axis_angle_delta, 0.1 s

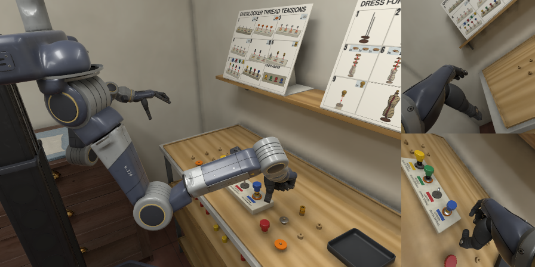R 531 -314 82, -2 8 -100, 86 51 3, 22, tips 17 21 106, 17 73 108, 6 44 74, -10 40 66, -21 39 59. L 399 350 201, 50 0 -87, -87 0 -50, 96, tips 15 12 123, 21 -106 124, 4 -106 125, -13 -107 122, -28 -104 102. Base. Camera 93 -819 589, 36 84 -41, 90 -43 -8

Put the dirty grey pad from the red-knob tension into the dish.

right position: -0.3 4.0 1.6; rotation: 0.77 0.56 0.31 0.2; gripper: 2.2; thumb: 0.0 0.0 0.0; index: 0.1 0.1 0.1; middle: 0.0 -0.1 -0.1; ring: 0.0 0.1 0.0; little: 0.0 0.0 0.0
